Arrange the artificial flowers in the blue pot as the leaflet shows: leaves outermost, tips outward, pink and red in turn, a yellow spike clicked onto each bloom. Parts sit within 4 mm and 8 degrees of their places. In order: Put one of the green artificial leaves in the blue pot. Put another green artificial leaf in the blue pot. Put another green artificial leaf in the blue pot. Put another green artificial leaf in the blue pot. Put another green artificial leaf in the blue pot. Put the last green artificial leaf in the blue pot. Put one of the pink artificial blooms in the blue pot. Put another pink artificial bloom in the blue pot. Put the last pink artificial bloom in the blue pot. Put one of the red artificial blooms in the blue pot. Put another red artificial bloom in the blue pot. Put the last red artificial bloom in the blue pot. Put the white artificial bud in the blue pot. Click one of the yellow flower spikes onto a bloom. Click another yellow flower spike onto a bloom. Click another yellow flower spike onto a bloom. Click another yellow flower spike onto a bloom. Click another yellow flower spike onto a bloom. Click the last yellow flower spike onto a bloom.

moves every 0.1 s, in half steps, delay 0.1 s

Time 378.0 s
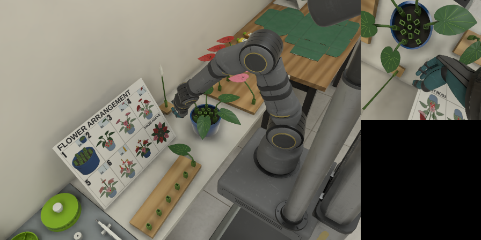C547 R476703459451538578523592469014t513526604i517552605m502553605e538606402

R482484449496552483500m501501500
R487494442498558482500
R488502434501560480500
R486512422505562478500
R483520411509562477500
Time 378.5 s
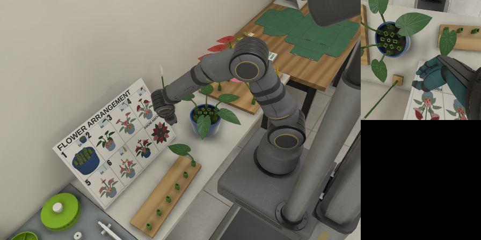C547 R472700446494544590519589458018t513524604i517554605m503555605e527612399

R481530399515562476500
R480538389519560476500
R479546382525554477500
R477552382527544479500
R478558388529534482500
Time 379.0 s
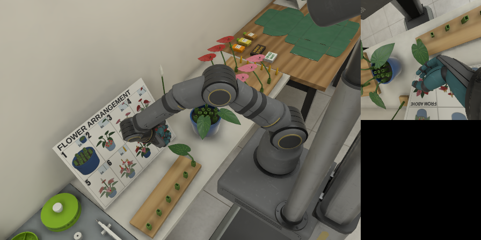C547 R469707422540529587517591462018t513524604i517554605m503555605e507631391

R483562401530524486500
R493562429528516489500
R502556456523508493500
R507538481513504496500
hold
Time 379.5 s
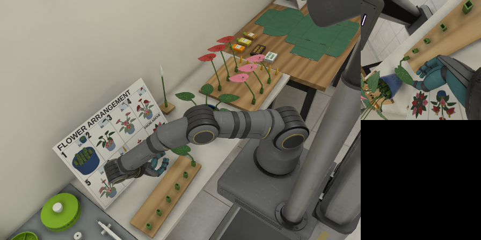C547 R467719405555507583521595478018t513524604i517554605m503555605e500652382

hold
R500500502500500500500
hold
hold
hold
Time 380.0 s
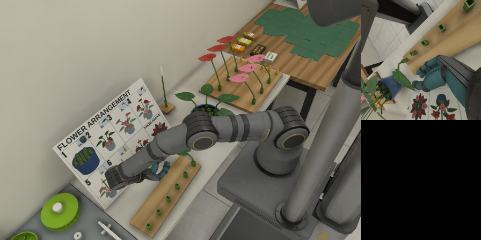C547 R467721404555506583522595479018t513524604i517554605m503555605e499653382

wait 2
R512506518
R524514533500500498500
R536518551
R539516557
R536512553
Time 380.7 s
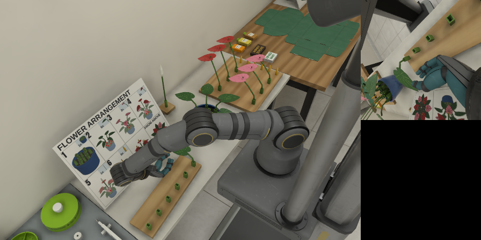C547 R471723410555505583522595480018t513524604i517554605m503555605e500650383

R529508542
R517504526
R508500513
hold
hold
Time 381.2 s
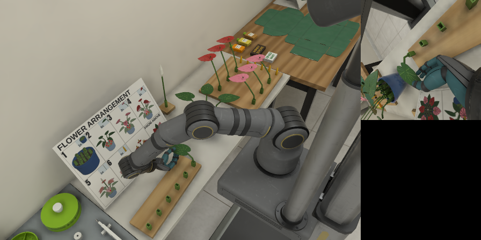C547 R476725417555505583522595479018t513524604i517554605m503555605e500646386

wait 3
R502500502
hold
hold
R502498502t501510500i500489499m500489499
hold
hold
Ri500497499
Rt500503499i500498499
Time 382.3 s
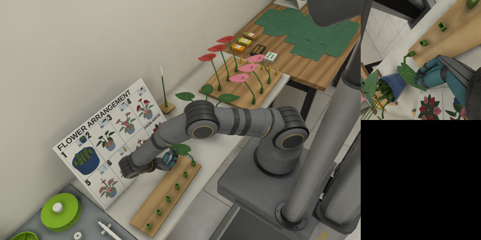C547 R476725417555505583522595479000t514533604i517545605m503545604e500646386

Rt500505499i500497499
Rt500506498i500496498m500499499
Rt499507498i500495498m500498499
Rt499508497i500494498m500498498
Rm501497498
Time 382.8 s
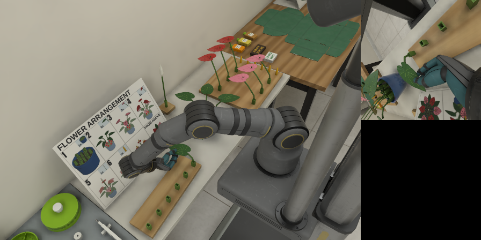C547 R476725417555505583522595479000t513534604i518544604m503544604e500646386

hold
hold
R502478502
R502458502
R502438502
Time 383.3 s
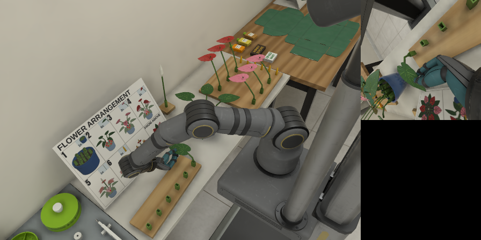C547 R476722417555505583522595479000t513534604i518544605m504544603e501644386

R502428502500498500500
R501412506502490500500
R500398514502478502500
R500400528503456504500
R501410542503436504500
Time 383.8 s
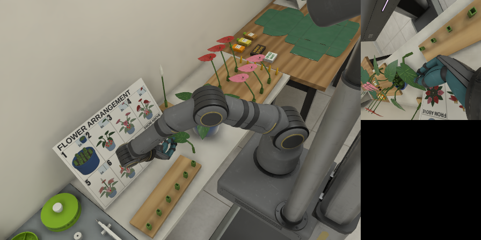C547 R476703419545505589523596483000t513534604i518544605m504544603e509629386

R501424557506422503500
R499434568504418502500
R498444580502418500500
R497454588500422500500
R505478587498434498500
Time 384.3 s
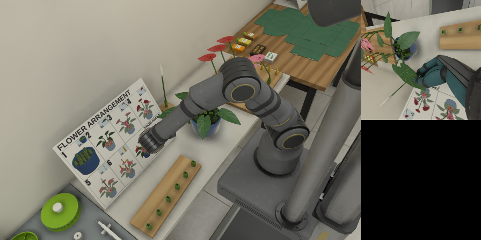C547 R474690433493503600526597498000t513534604i518544605m504544603e524613387

R516506581498448498500
R536542563498466498500
R553566545
R557572529
R548560522e478512495
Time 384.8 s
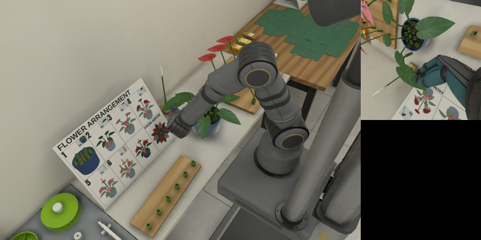C547 R479695446464504593526596506000t513534604i518544605m504544603e534607391

R530536514498500500500e485508494
hold
R504504502
hold
hold
hold
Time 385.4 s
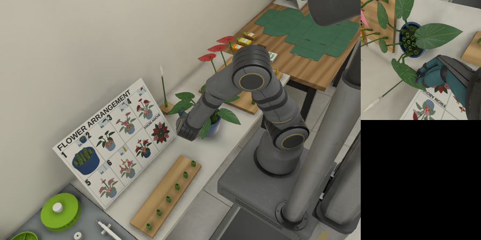C547 R484702449464505593527596505000t513534604i518544605m504544603e531608391

hold
R500502502494502501500
R499504504490502503500
R499506504487502504500
R499506504
R500508502494502503500
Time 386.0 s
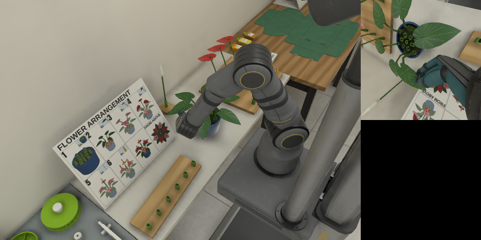C547 R483703449464510593525597499000t513534604i518544605m504544603e532608392

R500510500
R500510500
R500510502500500500500
R500510502
R500510502
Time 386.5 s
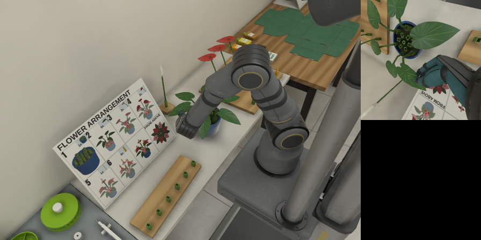C547 R483705449465511593524597498000t513534604i518544605m504544603e530609392

R500508502
hold
hold
hold
R502512502
R502524502
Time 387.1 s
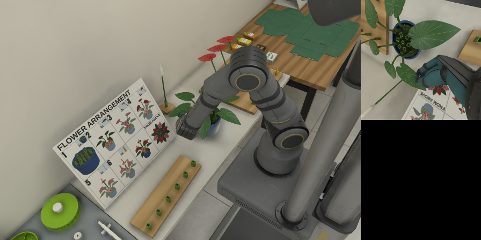C547 R483706449465511593524597498000t513534604i518544605m504544603e529610391

R502532502
R502530500
R502520500
hold
R500504502
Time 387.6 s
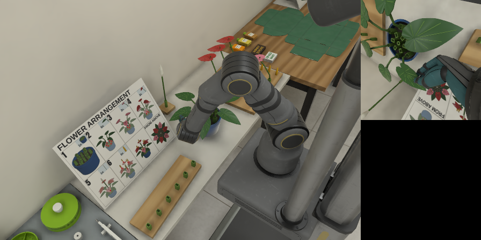C547 R483712449465511593524597498000t513534604i518544605m504544603e524612391

hold
hold
Rt499501500i499500500m500500501
R502498498i499500500m499500500
R509496481t500500499i500501500m500501500
